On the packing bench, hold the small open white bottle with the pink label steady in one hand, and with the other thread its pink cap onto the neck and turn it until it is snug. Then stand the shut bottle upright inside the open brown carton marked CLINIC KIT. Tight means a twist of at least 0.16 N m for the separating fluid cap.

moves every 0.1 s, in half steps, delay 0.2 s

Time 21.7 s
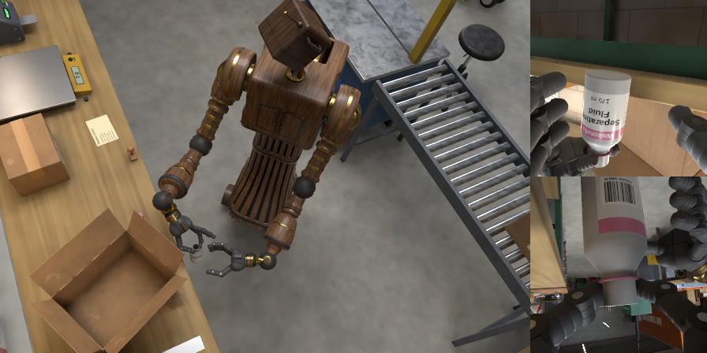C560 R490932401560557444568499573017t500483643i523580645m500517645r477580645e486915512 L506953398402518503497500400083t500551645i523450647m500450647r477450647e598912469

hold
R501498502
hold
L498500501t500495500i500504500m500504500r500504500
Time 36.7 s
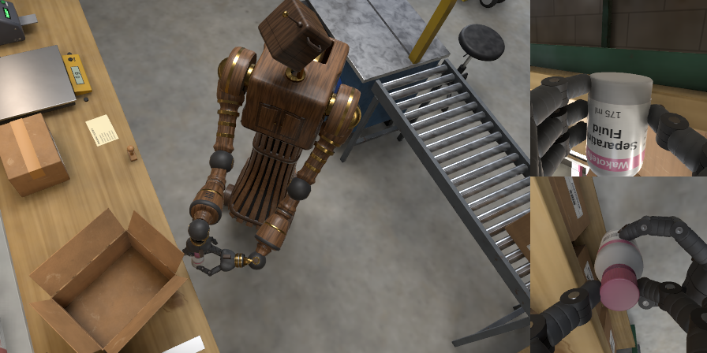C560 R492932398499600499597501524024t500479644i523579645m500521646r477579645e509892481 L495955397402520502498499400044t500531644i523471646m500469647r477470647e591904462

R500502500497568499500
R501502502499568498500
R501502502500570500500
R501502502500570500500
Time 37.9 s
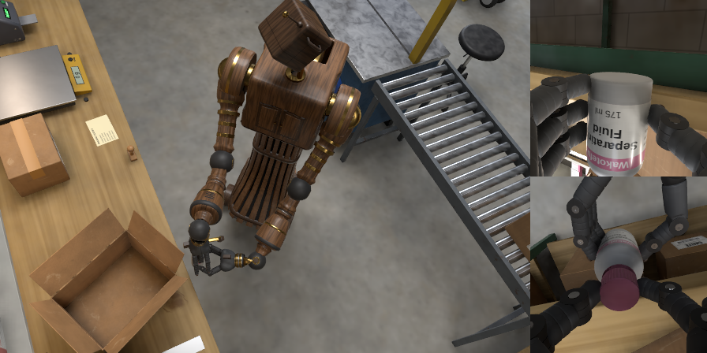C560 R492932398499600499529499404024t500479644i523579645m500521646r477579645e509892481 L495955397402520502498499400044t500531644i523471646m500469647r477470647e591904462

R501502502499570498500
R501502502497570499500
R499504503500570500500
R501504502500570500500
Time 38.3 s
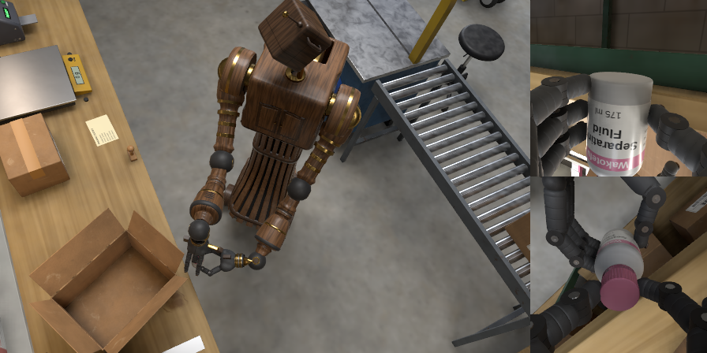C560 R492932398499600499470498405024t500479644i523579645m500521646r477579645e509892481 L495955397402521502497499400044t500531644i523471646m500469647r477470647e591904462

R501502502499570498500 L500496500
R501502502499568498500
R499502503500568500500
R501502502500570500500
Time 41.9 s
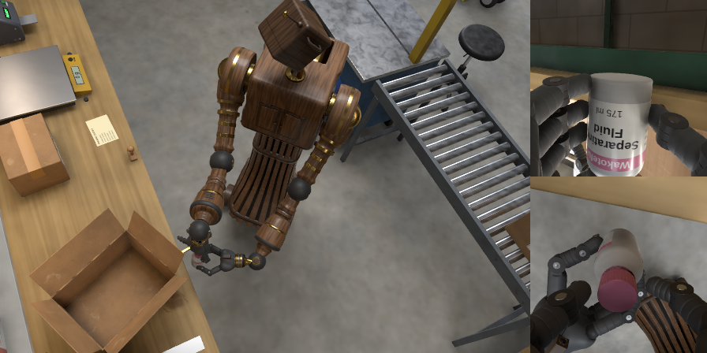C560 R492932398499600499435500576045t500468645i523596635m500530646r477597634e509892481 L495955398402521503496498400044t500531645i523471647m500470646r477470646e590903462

R503500501501400502500t500500501i500503497r500505496
R501498502496430500500i500503497
R499498503490468498500
R498500505483486496500t500501500i500502498m500500501
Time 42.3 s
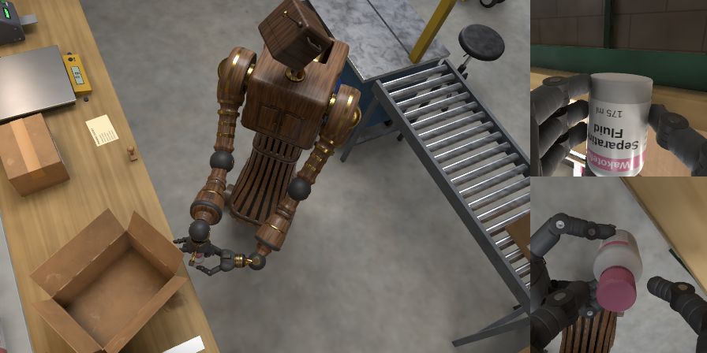C560 R492932398499600498401499510047t500467645i523601631m500531646r477599633e510892481 L495955398402521503496498400044t500531645i523471647m500470646r477470646e590903462

R498500505479486496500i500504497
R500500504476484495500r500502498
R499498503474484496500i500503497
R498500505474484496500i500501499
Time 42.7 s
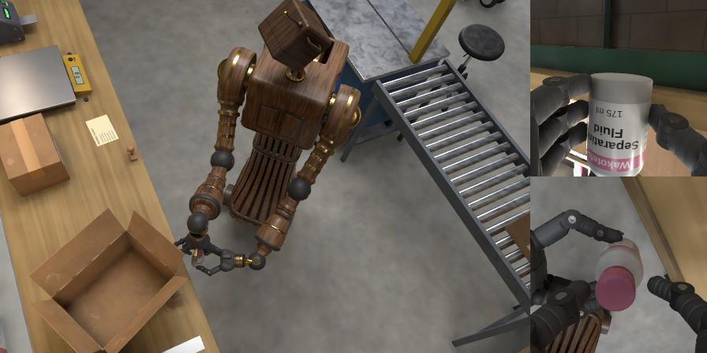C560 R492932398502599485400502496046t500467645i523601630m500532647r477601631e510899486 L495955398402521503496498400044t500531645i523471647m500470646r477470646e590903462

R498500505475484498500r500503497
R500500504473486499500r500503497
R500500504473486499500
R499502503478488499500
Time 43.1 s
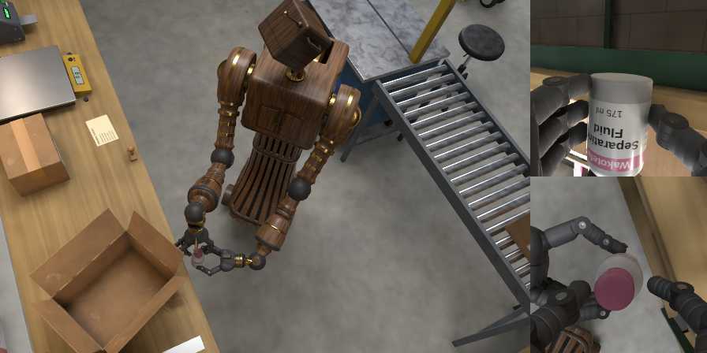C560 R492932398508594466401502483046t500467645i523603629m500531647r477601631e510907494 L495955398402521503496498400044t500531645i523471647m500470646r477470646e590903462

R501500502483490501500
R501500502491494500500
R500500500497498499500
R500498500
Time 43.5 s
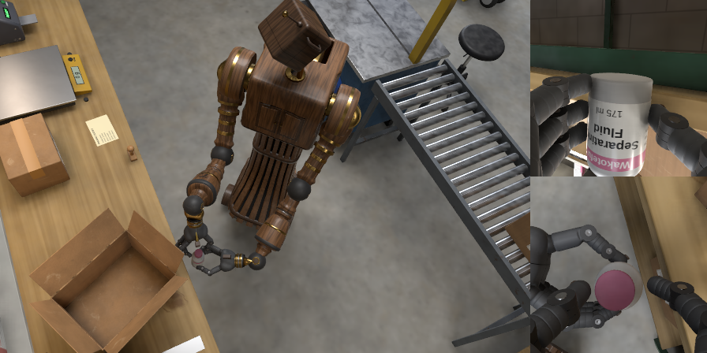C560 R492933399511588453403499474046t500468645i523603629m500531647r477601631e510913501 L495955398402521503496498400044t500531645i523471647m500470646r477470646e590903462

Rt500503500m500497500r500502498
Rt500506500m500494500
hold
Rt500506500m500494500
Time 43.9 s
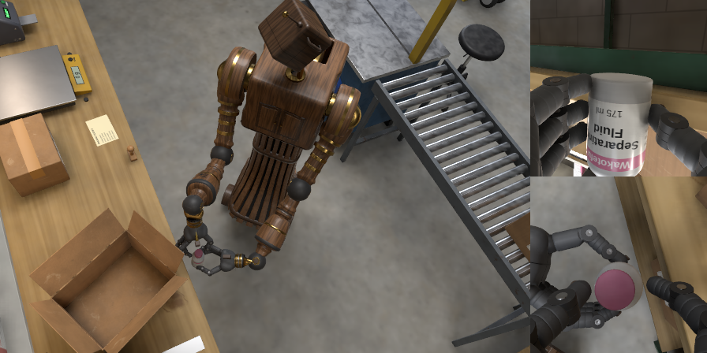C560 R492933398512587453403499474044t500468645i523603629m500530647r477600631e510914502 L495955398402521503496498400044t500531645i523471647m500470646r477470646e590903462

Rt500506500m500494500
Rt500506500m500494500
Rt500501500m500494500
Rm500494500
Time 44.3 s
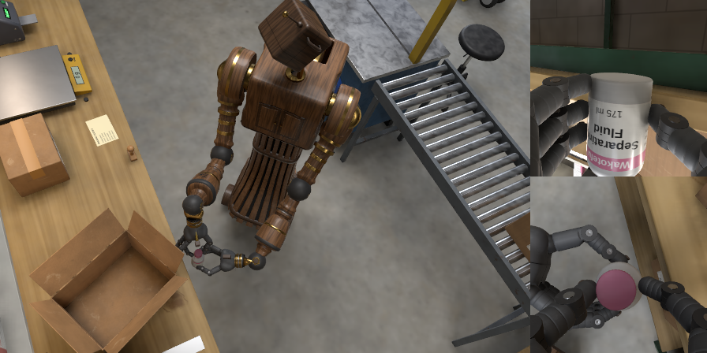C560 R492933399512587453403499474031t500475645i523603629m500523647r477600632e510914502 L495955398402521503496498400044t500531645i523471647m500470646r477470646e590903462

Rt500509497i500498502m500488496r500502498
Rt500520493i500494505m500475489r500499501
Rt500529487m500464480r500496503
Ri500494505m500464480r500494505
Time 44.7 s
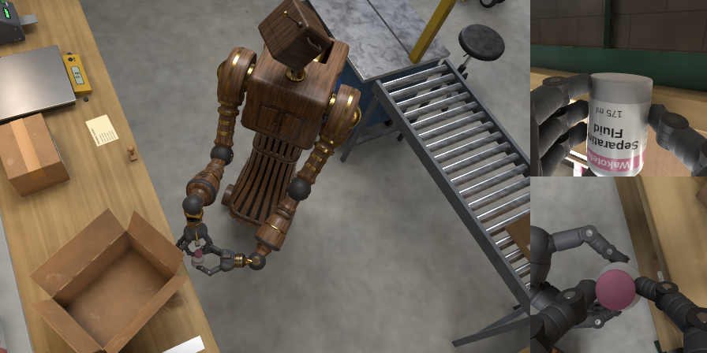C560 R492933399512587453403499474026t500475645i523603629m500519647r477599632e510914502 L495955398402521503496498400044t500531645i523471647m500470646r477470646e590903462

Rt500528487i500494505m500463479r500493505
Rt500527488i500494505r500493505
Ri500493505
Rr500494504 Lt500474491i500512497m500515497r500515497
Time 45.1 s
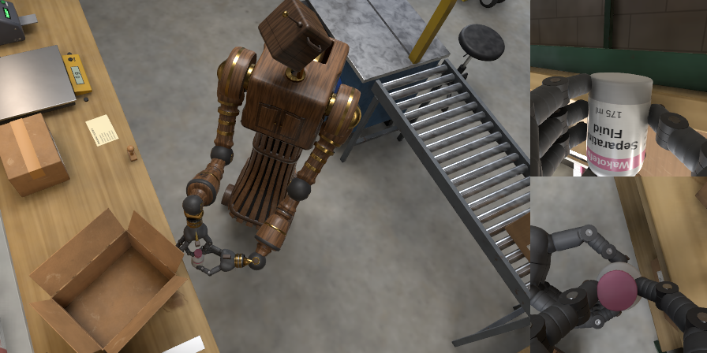C560 R492933399512587453403499474024t500477644i523596635m500519647r477594636e510914502 L495955398402521503496498400044t500531645i523471647m500470646r477470646e590903462

Lt500489497i500505499m500506499r500506499
Ri500496502 Lt500501500i500499500m500499500r500499500
Ri500496503r500498501 Lt500502500i500498500m500498500r500498500
Ri500495503 Lt500503500i500497500m500497500r500497500
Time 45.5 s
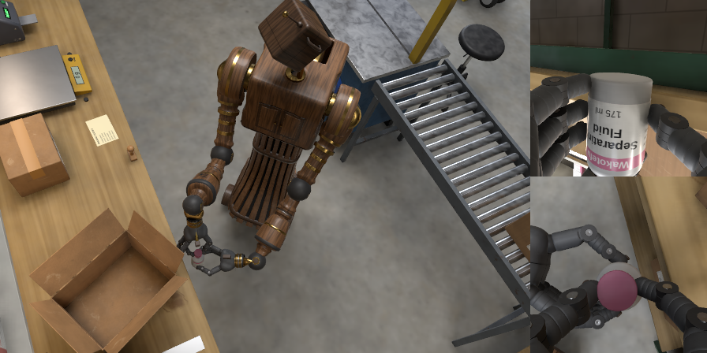C560 R492933399511587453403499474024t500477644i523589640m500519647r477587641e510914502 L495955398402521503496498400045t500531645i523471647m500469646r477469646e590903462

Lt500503500i500496500m500496500r500496500
Ri500500499r500498501 Lt500511500i500488500m500490500r500490500
Ri500500499 Lt500513500i500486500m500489500r500489500
Ri500498501r500498501 Li500489500
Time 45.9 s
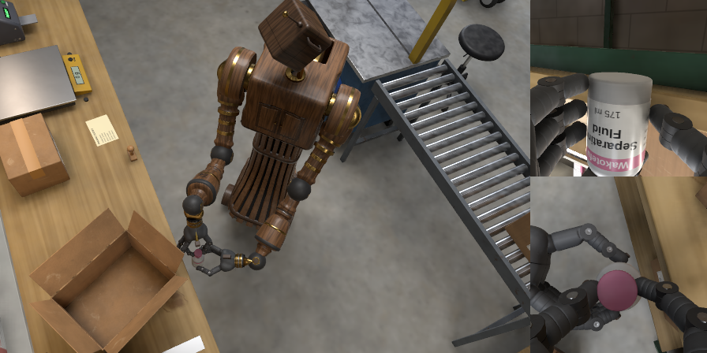C560 R492933399512587453403499474024t500477644i523584643m500519647r477585642e510914502 L495955398402521503496498400052t500535645i523467647m500465646r477466646e590903462

Ri500495503r500498501 Lr500495500
Lt500503500
hold
L503498501t500502500i500498500m500497500r500497500
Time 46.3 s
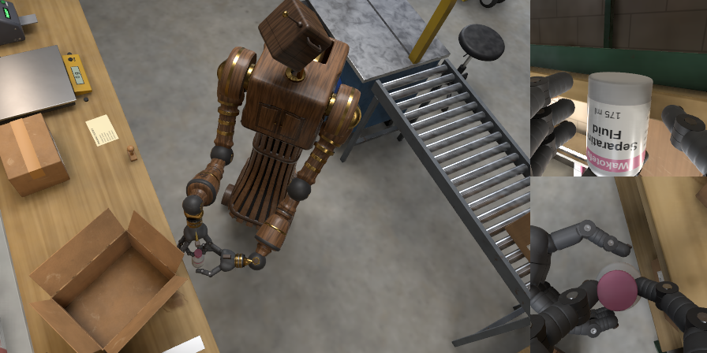C560 R492933399512587453403499474024t500477644i523582644m500519647r477583643e510914502 L495955398402521503496498400072t500546645i523455647m500456646r477456647e590903462

Rr500498501 L518494501t500505500i500495500m500495500r500495500
L541490500t500505500m500495500r500495500
R497480508495502498500 L567486499
R493456518489502494500 L584482498
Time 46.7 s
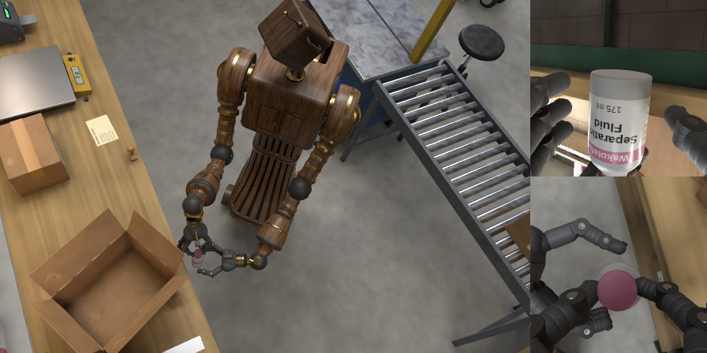C560 R492933398512587453403499474024t500477644i523580645m500519647r477582644e510914502 L498954398402521503496498400078t500548645i523452647m500453647r477453647e592905463

R495432533485504491500 L579482501
R499416542484504489500 L559484501
R499406544486504488500 L533490501
R498404540486504488500
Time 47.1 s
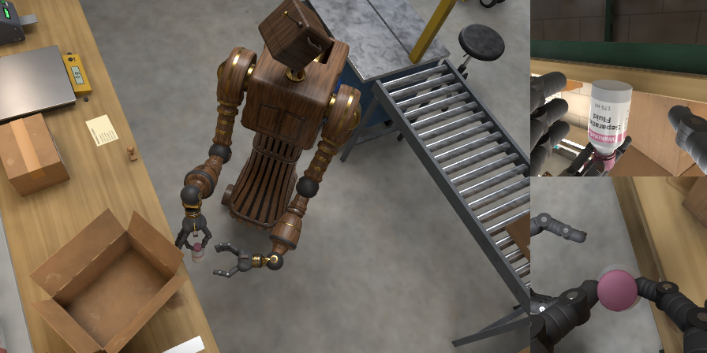C560 R491922403515582445403502477024t500477644i523580645m500519647r477581644e507916505 L515951397402521503496498400083t500551645i523450647m500450646r477450647e602915471

R493402534486504488500 L502500499
R491400530489504490500
R489398524490504491500
R486398517490504491500
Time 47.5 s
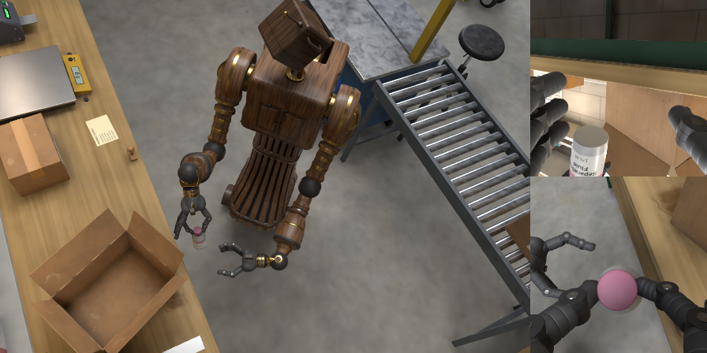C560 R490903411519575437402506479024t500477644i523580645m500519647r477581644e501916508 L517950397402521503496498400083t500551645i523450647m500450646r477450647e605917472

R481398511492502492500
R474398505492504492500
R469400498492504492500
R466402493495504493500
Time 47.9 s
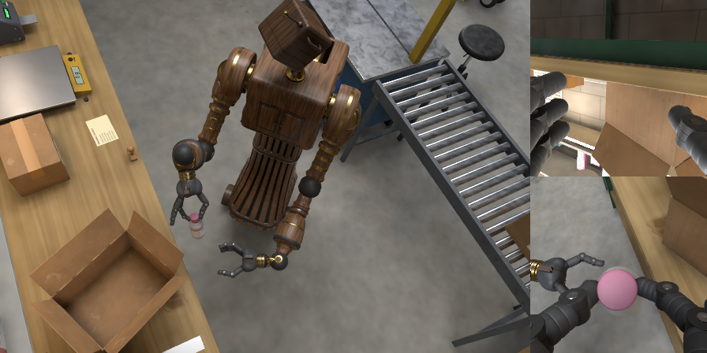C560 R486878415521569430402511482024t500477644i523580645m500519647r477581644e489910503 L517950397402521503496498400083t500551645i523450647m500450646r477450647e605917472

R461406484498504494500
R456408478498504494500
R448414470498506496500
R443422464499506498500
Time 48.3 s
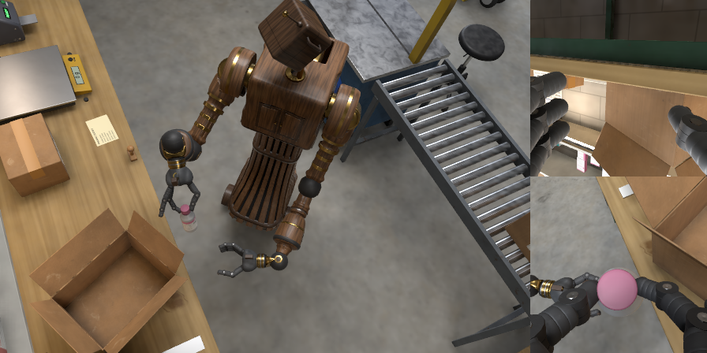C560 R478857412522565428402515485024t500477644i523580645m500519647r477581644e476896495 L517950397402521503496498400083t500551645i523450647m500450646r477450647e605917472

R439434454503506501500
R431448447505506502500
R428468440506506504500
R424488435509508505500
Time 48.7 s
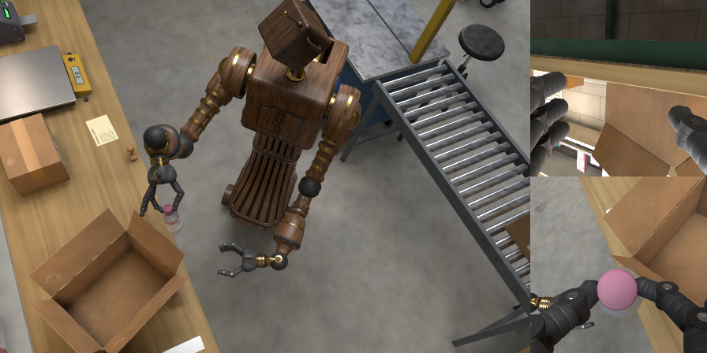C560 R466842404520566428402517488024t500477644i523580645m500519647r477581644e469878487 L517950397402521503496498400083t500551645i523450647m500450646r477450647e605917472

R426512434511508506500
R432534438512508508500
R440556443515508509500
R450572450516508511500
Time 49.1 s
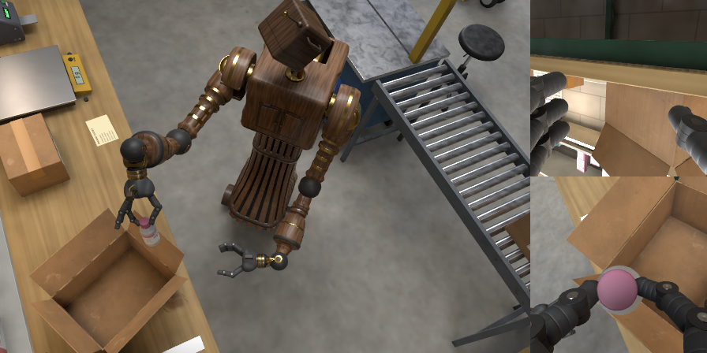C560 R448840389515573433401515494024t500477644i523580645m500519647r477581644e467861481 L517950397402521503496498400083t500551645i523450647m500450646r477450647e605917472

R460582458514506512500
R465590465514506512500
R473596473514506512500
R481598480516504511500
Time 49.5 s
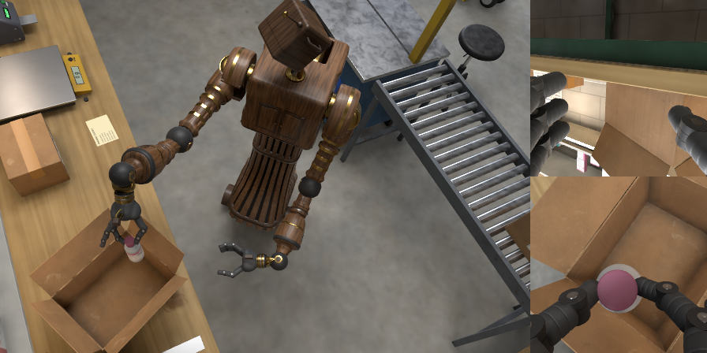C560 R437857378507581442400508500024t500477644i523580645m500519647r477581644e469852478 L517950397402521503496498400083t500551645i523450647m500450646r477450647e605917472

R490586487513504510500
R497564493509502507500
R499540498504502505500
hold
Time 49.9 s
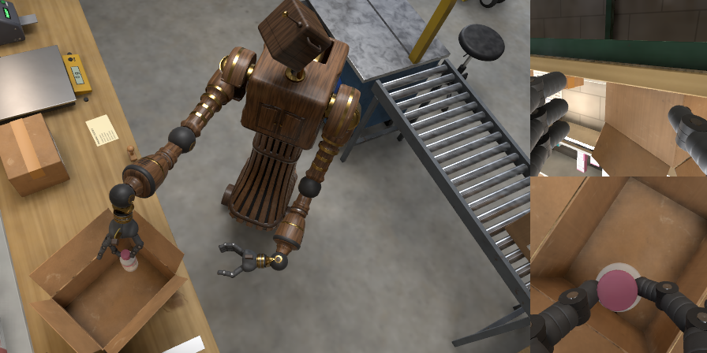C560 R433877374500587451400502504024t500477644i523580645m500519647r477581644e471850476 L517950397402521503496498400083t500551645i523450647m500450646r477450647e605917472

R501502502501500502500
hold
hold
R502516499
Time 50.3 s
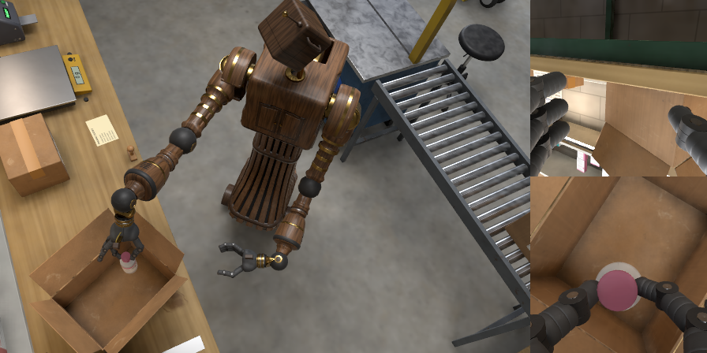C560 R432880374498588452400500504024t500477644i523580645m500519647r477581644e472851476 L517950397402521503496498400083t500551645i523450647m500450646r477450647e605917472

R502538499
R502562499
R502574499
R504580498
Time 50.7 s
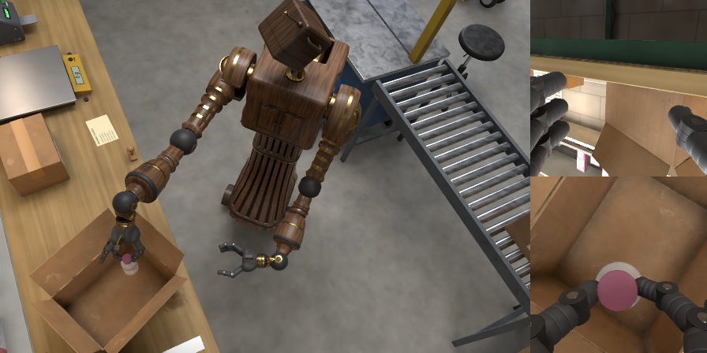C560 R433886374498588452400500504024t500477644i523580645m500519647r477581644e472853476 L517950397402521503496498400083t500551645i523450647m500450646r477450647e605917472

R503580497
R504578498500498500500t500526489i500501499m500462478r500499500
R502572499
R500550500
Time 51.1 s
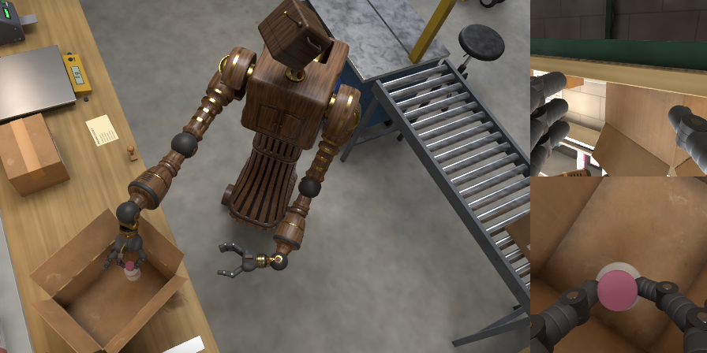C560 R433904373498588452400500504024t500477644i523580645m500519647r477581644e473861477 L517950397402521503496498400083t500551645i523450647m500450646r477450647e605917472

R500526500i500498500r500498501
R501516502
R501516502
R500514500
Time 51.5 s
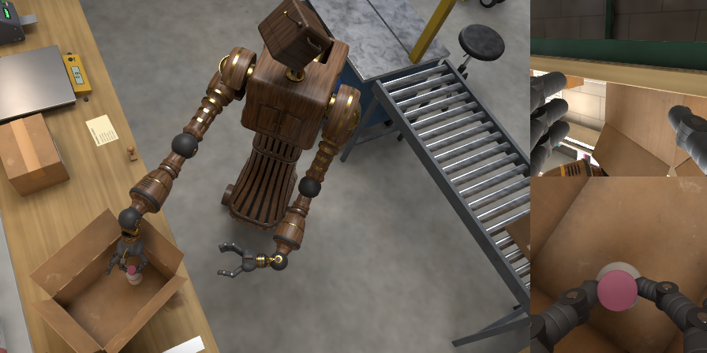C560 R433915373499588452400500503024t500477644i523579644m500519647r477579645e474862477 L517950397402521503496498400083t500551645i523450647m500450646r477450647e605917472

R500508500
R501504502
R501504502
hold
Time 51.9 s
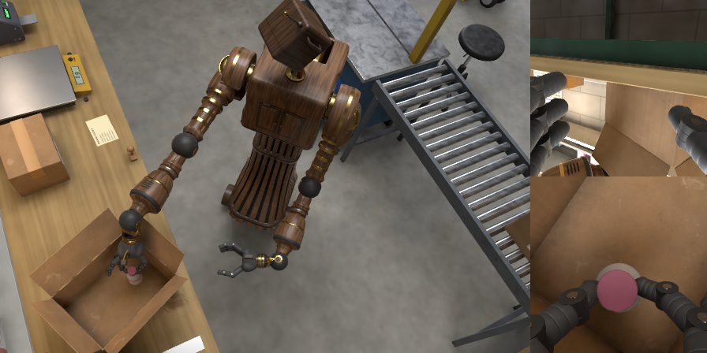C560 R433917373498588452400500503024t500477644i523578645m500519646r477578645e474861477 L517950397402521503496498400083t500551645i523450647m500450646r477450647e605917472

hold
Rt500520493m500470485
Rt500507498m500489496 L500500500
Rt500499500m500501500
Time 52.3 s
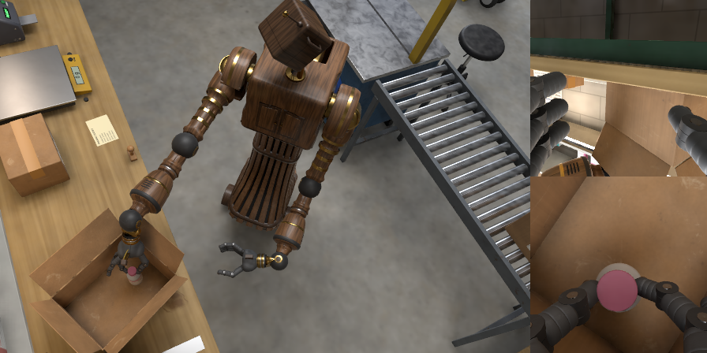C560 R433917373498588452400500503024t500477644i523578645m500519646r477578645e474860477 L517950397402521503496498400083t500551645i523450647m500450646r477450647e605917472

Rt500498500m500502500
Rt500496500m500502500
Rt500496500m500503500
Rt500491500i500511494m500509500r500512493
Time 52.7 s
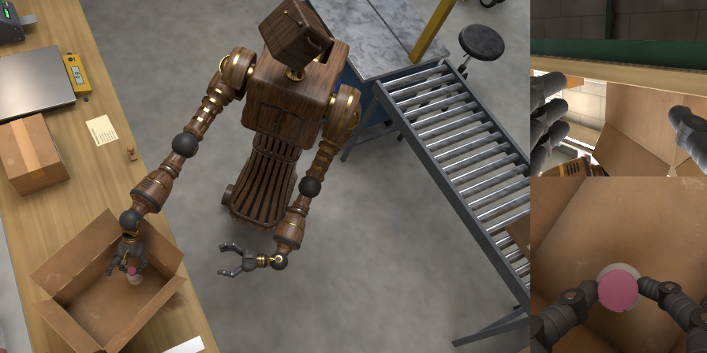C560 R433917373498588452400500503029t500476645i523578645m500522647r477578645e474860477 L517950397402521503496498400083t500551645i523450647m500450646r477450647e605917472

Ri500514492m500508500r500514492
Rt500496500i500518490m500505500r500514492
Ri500512492r500513491
R500496500t500499500i500509494m500501499r500511491
